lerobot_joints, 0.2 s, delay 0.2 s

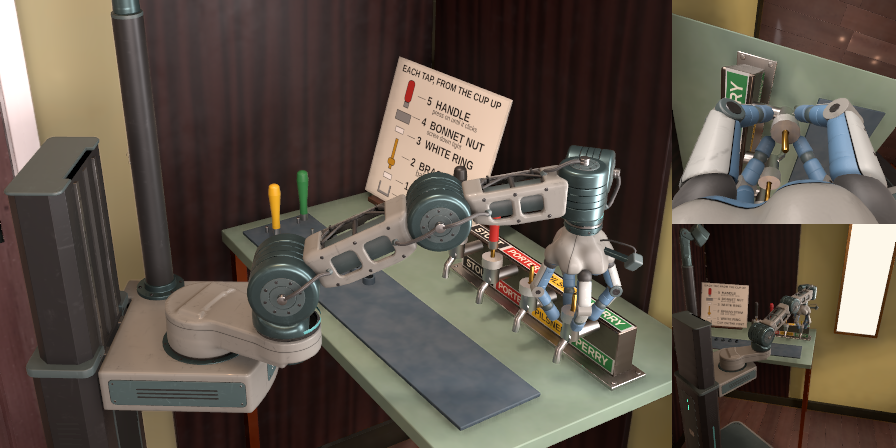R joints 26 -27 56 34 -70 90 -110, 682 13 131, 0 0 -100, -100 -3 0, 45, tips 0 -32 157, 32 0 157, 0 32 157, -32 0 157. Torso joints 567. Base. Camera 382 -1356 1011, -6 88 -46, 100 6 -2
{"j1.pos": 25.6, "j2.pos": -27.2, "j3.pos": 55.7, "j4.pos": 34.3, "j5.pos": -69.9, "j6.pos": 89.8, "j7.pos": -110.3, "grip.pos": 28, "thumb_x.pos": 0.0, "thumb_y.pos": -32.0, "thumb_z.pos": 157.2, "index_x.pos": 32.2, "index_y.pos": 0.0, "index_z.pos": 157.2, "middle_x.pos": 0.0, "middle_y.pos": 31.7, "middle_z.pos": 157.2, "ring_x.pos": -31.5, "ring_y.pos": 0.0, "ring_z.pos": 157.1, "t1.pos": 567.2, "forward.pos": 0.0, "left.pos": 0.0, "turn_left.pos": 0.0}

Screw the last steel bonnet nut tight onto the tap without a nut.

{"j1.pos": 23.3, "j2.pos": -24.2, "j3.pos": 55.7, "j4.pos": 34.3, "j5.pos": -72.5, "j6.pos": 90.2, "j7.pos": -140.4, "grip.pos": 28, "thumb_x.pos": 0.0, "thumb_y.pos": -31.5, "thumb_z.pos": 157.2, "index_x.pos": 31.9, "index_y.pos": 0.0, "index_z.pos": 157.1, "middle_x.pos": 0.0, "middle_y.pos": 31.8, "middle_z.pos": 157.2, "ring_x.pos": -30.7, "ring_y.pos": 0.0, "ring_z.pos": 157.0, "t1.pos": 568.0, "forward.pos": 0.0, "left.pos": 0.0, "turn_left.pos": 0.0}
